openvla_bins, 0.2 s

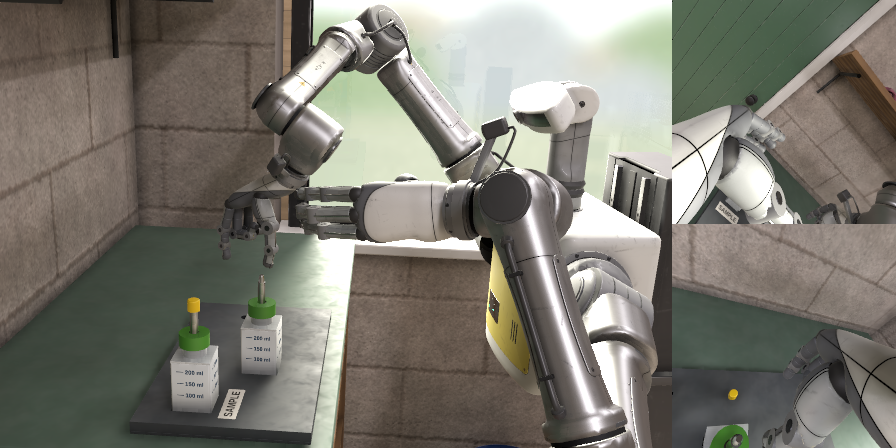R -148 51 1236, -7 99 15, -84 -14 53, 45, tips 12 9 134, 16 93 136, 6 47 80, -11 44 71. L 18 -38 915, -42 -13 90, 90 -18 40, 104, tips 9 10 133, 25 -112 135, 7 -113 135, -11 -113 131. Camera 1466, 3 -96 -29

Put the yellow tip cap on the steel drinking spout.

116 138 146 116 104 127 77 129 133 128 128 122 128 128 128 128 128 128 128 128 128 128 128 128 128 255 128 128 128 128 128 128 128 128 128 128 128 128
